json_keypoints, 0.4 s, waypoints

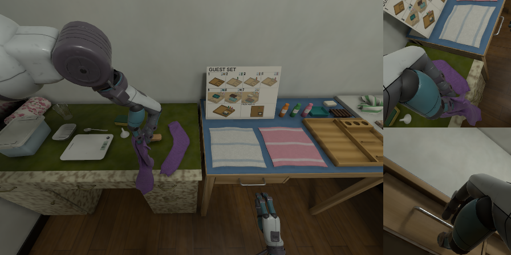R 465 -312 657, 97 1 -24, 24 0 97, 26, tips 21 35 153, 30 81 154, 5 81 154. L 514 145 1045, -24 20 -95, -75 59 31, 0, tips 20 -47 153, 30 -63 155, 5 -62 154. Base. Head 0 46. Camera 216 0 1395, 70 0 -72, 0 -100 0
{"right": {"points": [348.7, -312.6, 685.4, 459.6, -311.6, 634.1, 470.7, -311.6, 678.9], "thumb": [21.5, 34.5, 153.1], "index": [29.7, 81.1, 154.5], "middle": [5.4, 80.9, 154.1]}, "left": {"points": [543.1, 121.1, 1159.2, 506.6, 150.6, 1048.4, 521.6, 138.9, 1042.1], "thumb": [19.6, -46.8, 153.1], "index": [30.4, -63.1, 155.1], "middle": [5.2, -62.4, 154.4]}, "base": [0.0, 0.0, 0.000], "head": [-0.002, 0.800]}

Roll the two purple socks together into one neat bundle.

{"right": {"thumb": [21.8, 35.1, 153.2], "index": [29.6, 81.6, 154.1], "middle": [5.8, 81.6, 154.8]}, "left": {"points": [520.9, 87.4, 1102.9, 482.0, 117.8, 993.1, 497.0, 106.3, 986.5], "thumb": [25.6, -80.5, 138.6], "index": [28.2, -39.1, 143.7], "middle": [6.5, -51.4, 148.0]}}
